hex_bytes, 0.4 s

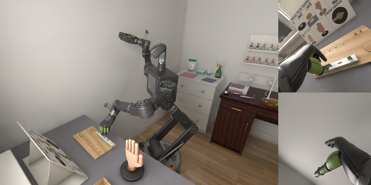R -133 117 1458, -74 -27 -61, -60 -13 79, 96, tips 15 -12 123, 21 106 124, 4 106 125, -13 107 122, -28 104 102. L -241 729 884, -10 98 -15, 55 18 81, 5, tips 15 -33 124, 16 -61 126, 6 -44 74, -10 -40 66, -21 -39 59. Base. Camera 789, 0 42 91, 100 -1 0

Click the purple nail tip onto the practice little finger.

7FE7FF80580080080000080080080080080080080080080080080080080080080080681C8D1800800800F6F8017F27FE80380E801800800800800800800800800800800800800
